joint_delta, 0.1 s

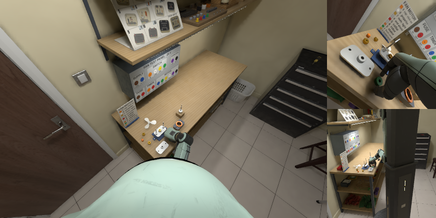R joints 16 -1 90 35 -67 -81, 536 -13 21, 19 -9 -98, 60 80 4, 22, tips 20 27 149, 20 85 150, 8 53 89, -14 48 80. Torso joints 783. Base. Head 5 52. Camera 104 7 957, 61 5 -79, 9 -100 0

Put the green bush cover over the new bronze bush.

R501500498502501498492t500507500i500496500m500500500r500501499 B500500500 E501500
